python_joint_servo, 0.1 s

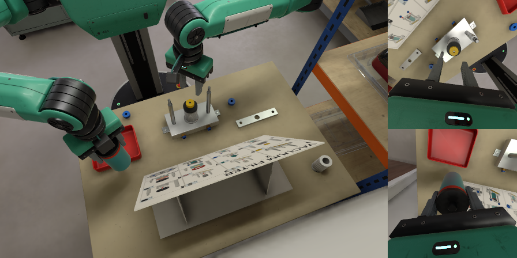R joints 107 33 -101 96 -76 87 39, 600 -138 194, 0 -1 -100, -38 93 -1, 57. L joints 94 36 -82 116 -83 98 -151, 491 114 196, 1 0 -100, -77 -63 -1, 40. Torso joints 583. Base. Camera 888 -3 745, -44 13 -89, 34 94 -3
right.servo_j([1.871, 0.578, -1.767, 1.684, -1.332, 1.519, 0.686])
right.gripper.move(0.057)
left.servo_j([1.645, 0.634, -1.423, 2.019, -1.445, 1.718, -2.628])
left.gripper.move(0.040)
torso.move(0.583)
base.move(0.000, 0.000, 0.000)

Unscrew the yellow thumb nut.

right.servo_j([1.849, 0.626, -1.799, 1.666, -1.363, 1.492, 0.769])
right.gripper.move(0.048)
left.servo_j([1.622, 0.622, -1.437, 2.017, -1.471, 1.698, -2.633])
torso.move(0.585)
